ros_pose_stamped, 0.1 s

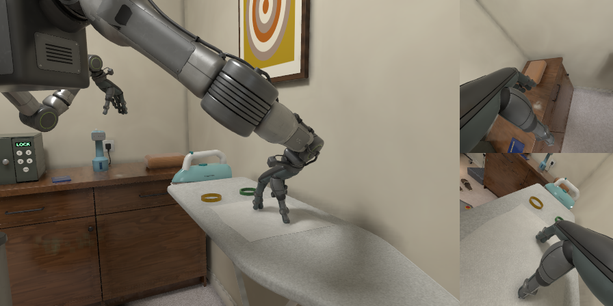R 382 -594 897, 1 1 -100, 64 77 1, 114, tips 18 -13 147, 28 124 148, 8 124 149, -12 48 78, -26 46 71. L 729 265 1195, 0 0 -100, -100 0 0, 114, tips 18 13 147, 25 -124 148, 5 -124 149, -15 -125 145, -33 -123 122. Camera -483 -795 1205, 92 35 -15, 35 -93 -1
right_pose: {position: {x: 0.3823, y: -0.5943, z: 0.8966}, orientation: {x: 0.341, y: 0.940, z: 0.006, w: 0.002}}
right_gripper: {position: 0.1142}
right_thumb: {thumb_x: 0.0184, thumb_y: -0.0132, thumb_z: 0.1468}
right_index: {index_x: 0.0280, index_y: 0.1240, index_z: 0.1482}
right_middle: {middle_x: 0.0076, middle_y: 0.1245, middle_z: 0.1491}
right_ring: {ring_x: -0.0121, ring_y: 0.0480, ring_z: 0.0784}
right_little: {little_x: -0.0258, little_y: 0.0461, little_z: 0.0708}
left_pose: {position: {x: 0.7289, y: 0.2651, z: 1.1952}, orientation: {x: -0.707, y: 0.707, z: 0.001, w: 0.000}}
left_gripper: {position: 0.1142}
left_thumb: {thumb_x: 0.0179, thumb_y: 0.0126, thumb_z: 0.1470}
left_index: {index_x: 0.0251, index_y: -0.1241, index_z: 0.1484}
left_middle: {middle_x: 0.0048, middle_y: -0.1245, middle_z: 0.1491}
left_ring: {ring_x: -0.0149, ring_y: -0.1253, ring_z: 0.1446}
left_little: {little_x: -0.0334, little_y: -0.1229, little_z: 0.1224}

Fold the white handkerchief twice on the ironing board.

right_pose: {position: {x: 0.3824, y: -0.5947, z: 0.8932}, orientation: {x: 0.341, y: 0.940, z: 0.006, w: 0.002}}
right_gripper: {position: 0.1138}
right_thumb: {thumb_x: 0.0183, thumb_y: -0.0132, thumb_z: 0.1472}
right_index: {index_x: 0.0274, index_y: 0.1240, index_z: 0.1485}
right_middle: {middle_x: 0.0079, middle_y: 0.1245, middle_z: 0.1491}
right_ring: {ring_x: -0.0122, ring_y: 0.0481, ring_z: 0.0784}
right_little: {little_x: -0.0256, little_y: 0.0460, little_z: 0.0706}
left_pose: {position: {x: 0.7288, y: 0.2651, z: 1.1953}, orientation: {x: -0.707, y: 0.707, z: 0.001, w: 0.000}}
